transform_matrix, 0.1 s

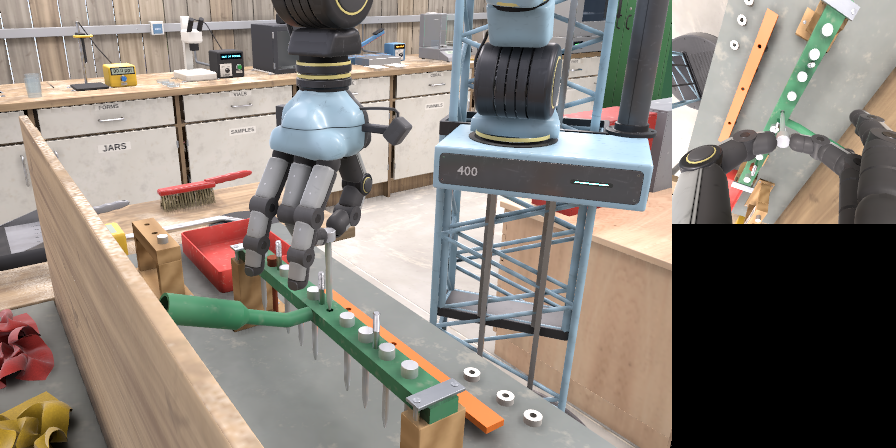R 611 -133 224, 1 0 -100, 98 -19 0, 13, tips 0 -21 157, 30 94 176, 0 16 160, -30 94 176. Camera 1210 144 495, -85 -38 -36, -40 92 -1
matrix: 0.188 0.982 0.006 0.611 0.982 -0.188 0.005 -0.133 0.006 0.005 -1.000 0.224; gripper: 0.013; thumb: 0.000 -0.021 0.157; index: 0.030 0.094 0.176; middle: 0.000 0.016 0.160; ring: -0.030 0.094 0.176

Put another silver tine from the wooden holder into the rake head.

matrix: 0.188 0.982 0.007 0.610 0.982 -0.188 0.004 -0.133 0.006 0.006 -1.000 0.212; gripper: 0.000; thumb: 0.000 -0.016 0.155; middle: 0.000 0.009 0.156
